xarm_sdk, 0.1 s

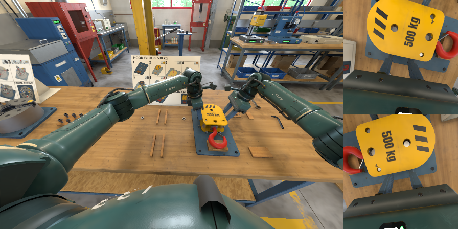R 601 -143 925, -6 33 -94, 98 21 0, 40. L 572 -10 930, 6 -29 -95, -98 -22 0, 40. Base. Head 14 43. Camera 110 21 1338, 71 18 -68, 25 -97 0
right.set_servo_cartesian([601.5, -143.1, 924.6, 179.7, -19.5, 102.0])
right.set_gripper_position(309)
left.set_servo_cartesian([572.0, -9.5, 929.9, 179.8, -17.5, -77.4])
left.set_gripper_position(308)
base.move(0.0, 0.0, 0.0)
head.move(14.5, 43.1)

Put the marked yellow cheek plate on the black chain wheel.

right.set_servo_cartesian([596.9, -129.1, 921.4, 179.7, -21.2, 103.2])
right.set_gripper_position(308)
left.set_servo_cartesian([572.6, -20.3, 929.8, 180.3, -19.5, -77.1])
left.set_gripper_position(307)
base.move(0.0, -0.1, 0.0)
